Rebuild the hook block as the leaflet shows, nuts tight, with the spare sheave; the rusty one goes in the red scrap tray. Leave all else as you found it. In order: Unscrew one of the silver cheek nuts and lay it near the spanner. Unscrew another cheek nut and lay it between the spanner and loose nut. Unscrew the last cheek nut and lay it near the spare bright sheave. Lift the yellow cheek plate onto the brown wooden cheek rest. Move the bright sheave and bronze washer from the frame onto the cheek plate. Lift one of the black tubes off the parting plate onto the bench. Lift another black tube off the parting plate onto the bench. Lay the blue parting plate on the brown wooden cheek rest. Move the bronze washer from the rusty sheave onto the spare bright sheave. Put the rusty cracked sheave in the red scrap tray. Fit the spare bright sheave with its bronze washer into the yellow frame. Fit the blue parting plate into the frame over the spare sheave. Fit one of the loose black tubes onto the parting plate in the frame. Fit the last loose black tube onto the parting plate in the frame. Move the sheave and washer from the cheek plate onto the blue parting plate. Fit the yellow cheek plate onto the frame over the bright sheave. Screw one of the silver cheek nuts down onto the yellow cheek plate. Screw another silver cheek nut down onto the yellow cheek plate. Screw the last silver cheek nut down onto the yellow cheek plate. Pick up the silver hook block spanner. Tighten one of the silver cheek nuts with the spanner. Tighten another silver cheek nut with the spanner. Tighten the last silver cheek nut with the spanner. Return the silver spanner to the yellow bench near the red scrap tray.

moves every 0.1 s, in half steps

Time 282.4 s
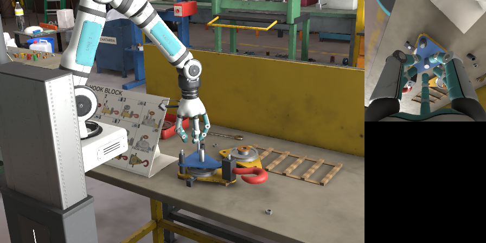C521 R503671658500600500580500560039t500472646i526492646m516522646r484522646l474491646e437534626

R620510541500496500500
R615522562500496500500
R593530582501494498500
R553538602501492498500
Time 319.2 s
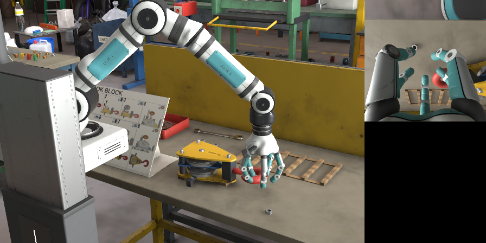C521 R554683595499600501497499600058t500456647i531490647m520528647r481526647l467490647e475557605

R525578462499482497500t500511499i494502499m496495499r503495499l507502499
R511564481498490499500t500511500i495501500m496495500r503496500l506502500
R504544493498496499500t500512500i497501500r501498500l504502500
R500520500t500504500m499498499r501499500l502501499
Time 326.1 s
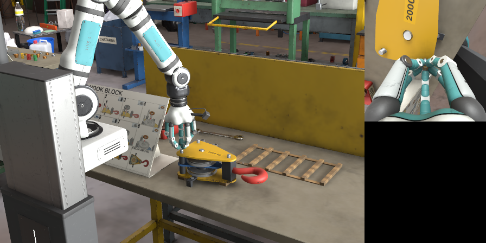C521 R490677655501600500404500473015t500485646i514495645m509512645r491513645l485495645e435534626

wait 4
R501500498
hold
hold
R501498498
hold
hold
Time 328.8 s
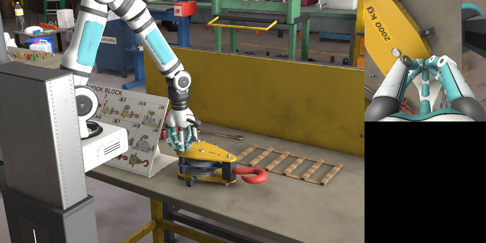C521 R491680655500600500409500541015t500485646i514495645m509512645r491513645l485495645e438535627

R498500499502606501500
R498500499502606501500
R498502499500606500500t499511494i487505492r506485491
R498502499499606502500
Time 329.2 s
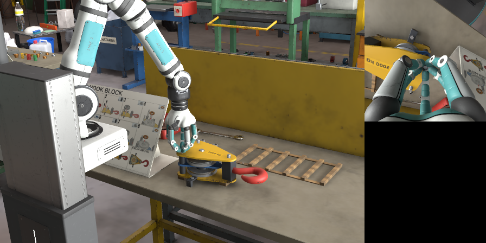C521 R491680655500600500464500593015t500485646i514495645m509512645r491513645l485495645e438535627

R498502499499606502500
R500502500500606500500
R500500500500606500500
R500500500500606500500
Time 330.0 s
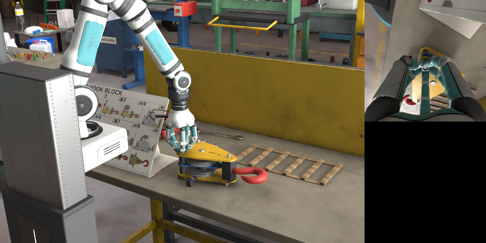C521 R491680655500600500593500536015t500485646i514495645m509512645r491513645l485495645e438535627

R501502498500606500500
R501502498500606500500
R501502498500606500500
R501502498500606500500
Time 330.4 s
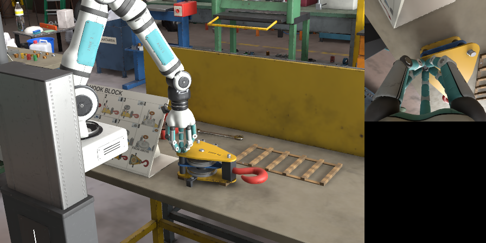C521 R491680655499600500591500459015t500485646i514495645m509512645r491513645l485495645e438535628

R501502498500606500500
R499502497501606498500
R499502497501604498500
R499502497500604500500
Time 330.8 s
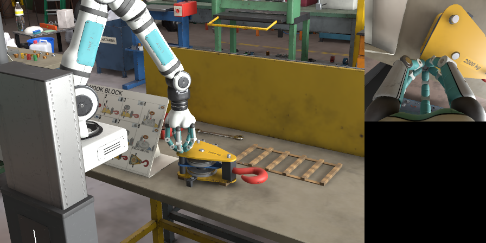C521 R491680656500600500536500407015t500485646i514495645m509512645r491513645l485495645e438535627

R499502497500606500500
R499502497500606500500t499511494i488506492m490490492r506484490l517505489
R499502497500606500500
R499502497500606500500
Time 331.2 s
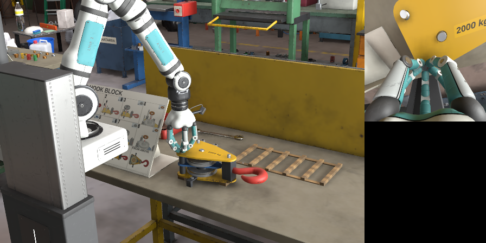C521 R491680655500600500459500409015t500485646i514495644m509512645r491513645l485494645e438535627

R499502497500606500500
R499502497500578500500
R499502497500536500500
hold
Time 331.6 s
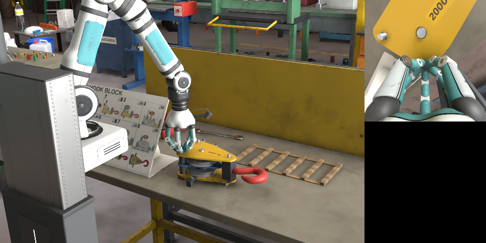C521 R491680655500600500423501436015t500485646i514496644m509513645r490513645l485494645e438535627

hold
R498500499499496502500t499508496i491503495m493493495r505489494l512505493
R498498499499494502500t500502499i497501499m498498499r501497498l504501498
R499498497500488500500t500499500i501500500m500501500r500501500l499500500
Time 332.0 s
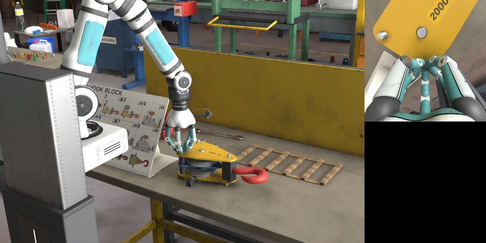C521 R491680655500600500424500435016t500484646i514495645m509513646r490513646l485494645e438535628

R499498497500478500500
R498500499500446500500m501500500r500501500
R498500499500414500500t500500499i501500499m501501499l500500499
R499500497500398500500t500497499i503499499m502502499r498503499l497499499
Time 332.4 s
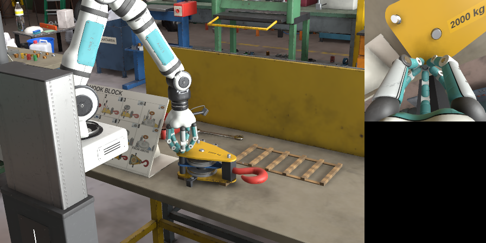C521 R491680655500600500463500407020t500482646i517496645m510515645r490515646l483493645e438535628

R499498497500394500500t500491499i508496500m505507500r495506500l492498500
R498498499500394500500t500491500i510495501m505506501r495506501l492498501
R498498499500394500500t500494501i507497502l494499502
R501500498502394501500i503499502m502502501
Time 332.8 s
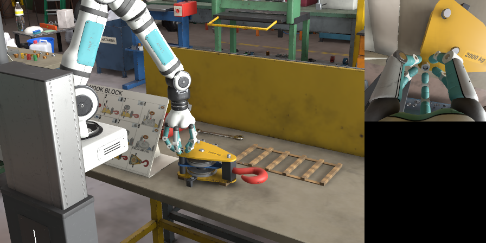C521 R490680655500600499540500408035t500473646i526491646m514520646r485520646l476492646e438535628

R501500498502394501500
R500500500500394500500
R498498499500394500500r500501500
R499498497500396500500
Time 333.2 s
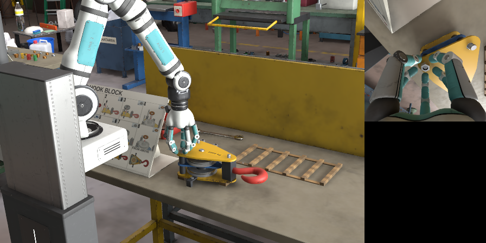C521 R491680655500600500593500463036t500473646i526492647m515521646r485521646l475492647e438535628

R501498498500396500500
R500500500500394500500
R498500499502394501500m501501500
R499500497502394501500
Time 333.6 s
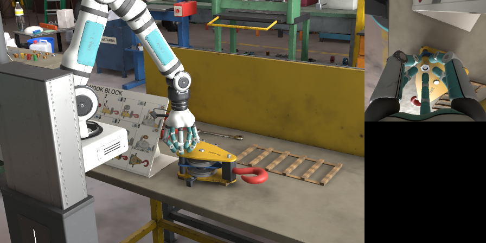C521 R491680655500600500595500531037t500473646i526492647m515521646r485521646l475492647e438535628

R499498497500394500500
R501498498500394500500
R500500500500396500500
R500500500500396500500
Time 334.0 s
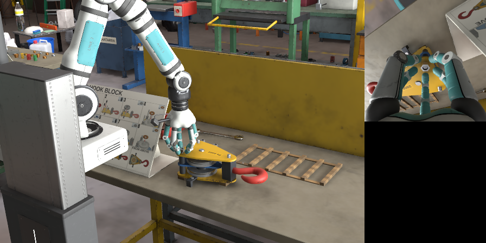C521 R491680655500600500537500593037t500473646i526492647m516522646r485521646l475492647e438535628

R498498499500394500500
R499498497500394500500
R499500497501394498500
R501500498501394498500
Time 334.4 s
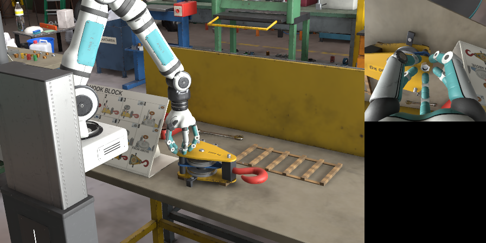C521 R491680655500600500460500592037t500473646i526492647m516522646r485521646l475492647e438535627

R498498499500396500500
R498498499500396500500
R500500500500394500500
R501500498500394500500
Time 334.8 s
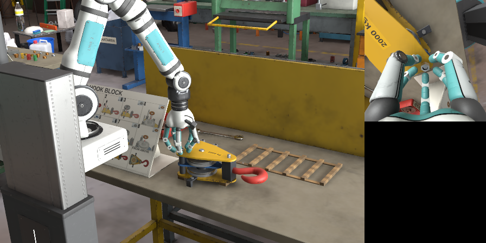C521 R491680655500600500407500537037t500473646i526492647m516522646r485521646l475492647e438535628

R499498497500394500500
R499498497500396500500
R498500499500422500500
R500500500500464500500
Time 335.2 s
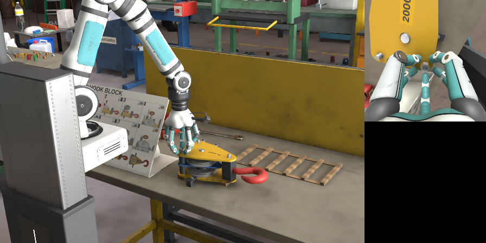C521 R491680655500600500403500477037t500473646i526492647m516522646r485521646l475492647e438535628

hold
R499498497
hold
Rt500504500i496501500m498497500r502497500l504501500
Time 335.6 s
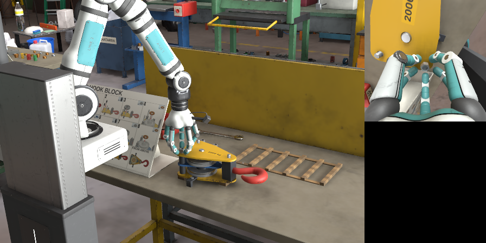C521 R491680655500600500404500473037t500473646i525492647m516522646r485521646l475492647e438535628

R500500500500504500500t500507500i493502500m496495500r504494500l507502500
R500500500500508500500t500510500i490503500m494492500r505492500
R499500497500514500500t500505500i495502500m497496500r503496500l505502500
R499500497500540500500t500504500i495502500m497496500r503496500l505502500
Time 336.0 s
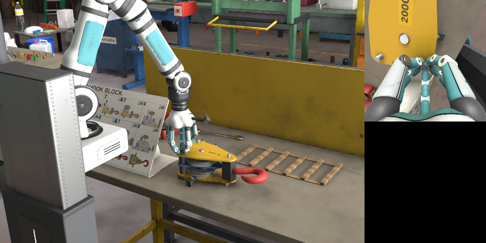C521 R491680655500600500402500482021t500482647i518494647m511516647r489515647l482494647e438535628

R499500497500576500500t500502499i496501498m498497498r502497498l504502498
R498500499500598500500t500507497i490503495m494492495r506492495l510503495
R498500499500604500500t500511494i485505491m491488491r509487491l515504491
R499498497500606500500t500512493i485505491m491488492r509487491l516503490
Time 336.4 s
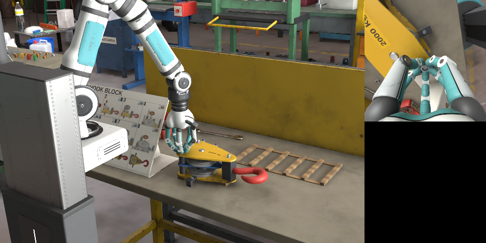C521 R491681655500600500414500551015t500484646i514495646m509512644r492513645l484496646e439535628

R501498498500606500500t500512493
R501498498500606500500i486505491r508487491l516501490
R501496498500606500500r507487491l516500491
R501496498501606498500
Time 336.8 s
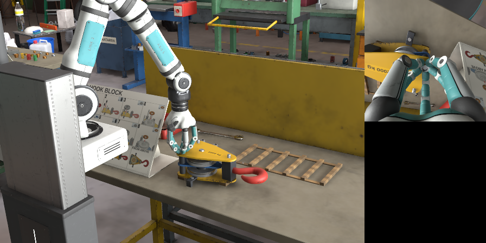C521 R491681655500600500476500597014t500484646i514495645m509512645r492513645l484497645e439535628

R501496498500606500500
R499496497500604500500
R499496497500604500500
R499496497500606500500i487506491m491490492r506486491l516499491
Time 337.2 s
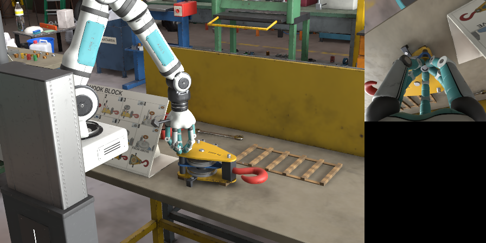C521 R491681655500600500551500586014t500484646i514495645m509512645r492513645l484497645e439535628

R499496497500606500500
R499496497500606500500
R499496497500606500500
R499496497500606500500
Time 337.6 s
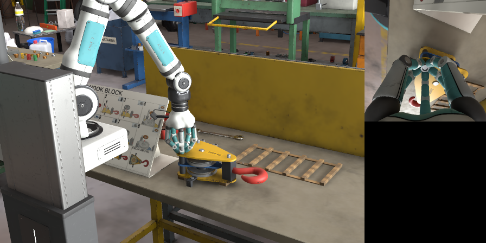C521 R491681655500600500597500524015t500484646i514496645m508512645r491512645l484496645e439535628

R499496497500606500500
R499496497500606500500i487504492r507487492l516499491
R499496497500606500500
R499496497500604500500
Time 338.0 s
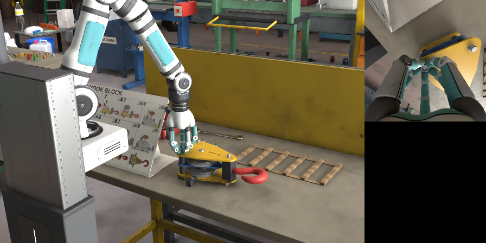C521 R491681655500600500586500448015t500484646i514496645m508512644r491512645l484495645e439535628

R498496496500604500500
R497496498500606500500
R498496499500606500500
R498496499500606500500i486503493m493489493
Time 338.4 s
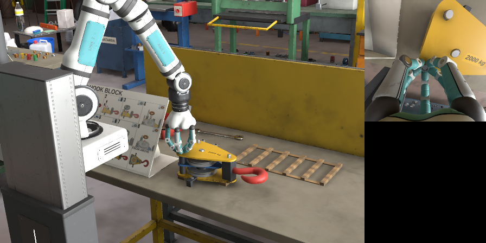C521 R491681655499600500534500406015t500484646i514496645m507512644r491512645l485495645e439535628

R498496499500606500500
R498496499500606500500
R498496499500606500500
R498498499498606499500t500513493i486502492r508488492l516501492
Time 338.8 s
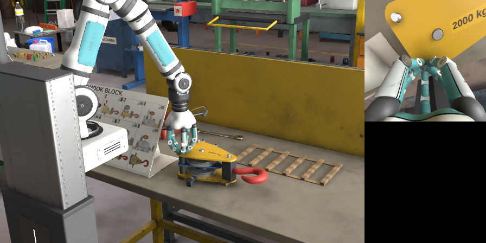C521 R491681655500600500448500415015t500483646i514496646m508512645r491512645l484495645e439535628

R498498499498592499500
R498496499500552500500
hold
R500498500500502500500t499512493i487503492m494490493r507489492l516500491
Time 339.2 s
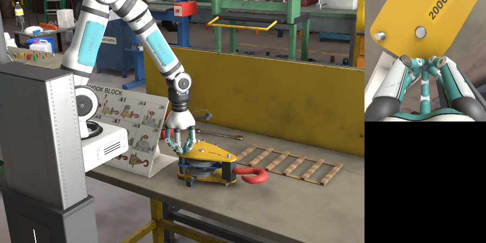C521 R491681655500600500423500436014t500483646i514495646m508512645r491512645l484495646e439535628

Rt499509495i492502495m497494496r504493496l512499494
Rt499510495i491502495
R500496500t500507496i494501497m497495497r503495497l508499496
R500494500500498500500t500502499i498500499m499499499r501498499l502500499
R498494499500494500500t500499500i499500500m499500500r500500499l499500500
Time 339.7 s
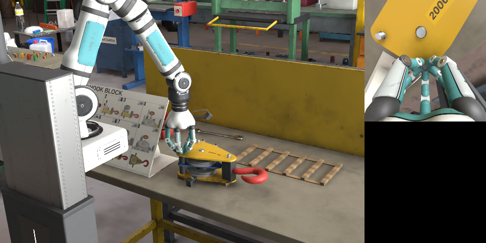C521 R491681655500600500424500435017t500483646i515495646m509513645r491513646l483495646e439535628

R498492499500488500500i500500499m500500499
R498492499500474500500t500499500r499500500l499499500
R500496500500440500500i500499500m501500500r499501500
R500498500502408501500t500497500i503498500m502503500r497503500l497499500
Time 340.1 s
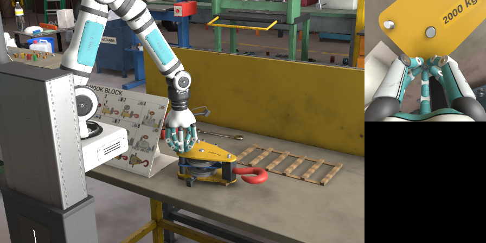C521 R491680655500600500449500414019t500481647i517495646m509514645r490514645l482494646e438535628

R498500499502396501500t500493500i509496500m506507501r496507500l493498500
R499500497501394498500i509497500m507509501r496507501
R499500497500394500500i506498500m505506501r497505501
R499498497500394500500t500498500m502503501r498503501l497499501
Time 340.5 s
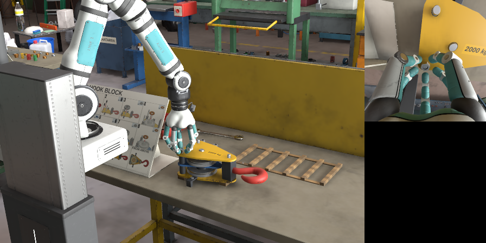C521 R491680655500600500515500401035t500475647i525491646m515521646r486520646l476493646e438535627

R501498498500396500500
R500498500500396500500
R498500499500394500500
R499500497500394500500
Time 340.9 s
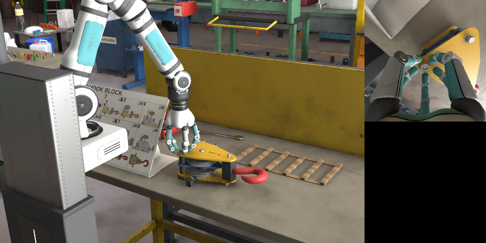C521 R491680655500600500586500449037t500474647i525491646m516522646r485521646l475492647e438535627

R499500497500394500500
R500498500500394500500
R500498500500394500500
R501498498500396500500
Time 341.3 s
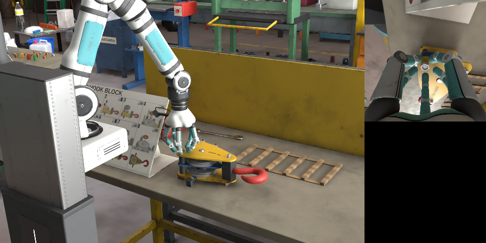C521 R491680655500600500597500525037t500474647i525491646m515522646r485521646l475492647e438535627

R499500497500396500500
R498500499500394500500
R498500499500394500500
R499498497500394500500
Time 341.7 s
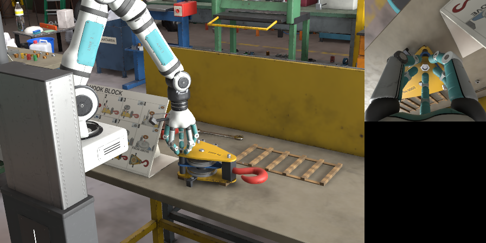C521 R491680655500600500551500586037t500474647i525491646m515522646r485521646l475492647e438535627

R499498497500394500500
R501498498500396500500
R500500500500396500500
R498500499500394500500
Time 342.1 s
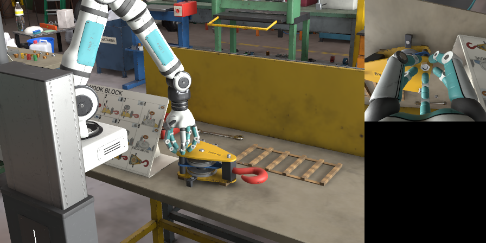C521 R491680655500600500475500597037t500474647i525491646m515522646r485521646l475492647e438535627

R499500497500394500500
R499498497500394500500
R501498498500394500500
R500498500501394498500
